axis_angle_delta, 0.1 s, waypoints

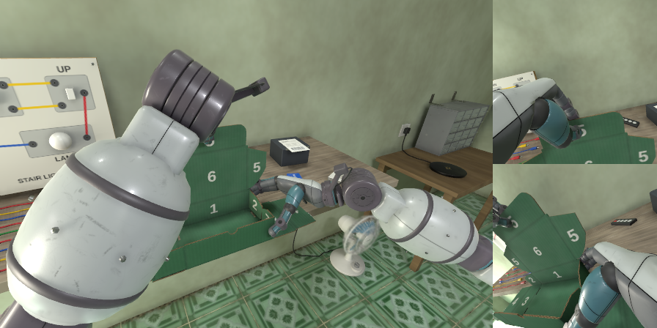R 880 -91 860, 1 89 -46, 100 0 1, 119, tips 17 -15 149, 30 134 148, 7 134 154. L 948 19 1063, 46 -32 -83, -89 -16 -43, 0, tips 21 -47 152, 29 -65 155, 5 -66 154. Base. Camera 454 161 1250, 79 -40 -46, -44 -90 2

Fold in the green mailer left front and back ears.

right position: 0.0 0.0 -0.1; rotation: -0.20 0.98 -0.04 0.4; gripper: 11.3; thumb: -0.2 0.9 0.1; index: 0.0 -0.6 0.2; middle: -0.1 -1.9 0.2
left position: 4.3 -0.1 -3.6; rotation: -0.01 -0.93 0.37 15.5; thumb: 0.2 -1.5 -0.5; index: 0.0 1.3 -0.5; middle: 0.0 0.6 -0.3
base: 0.0 0.0 0.0
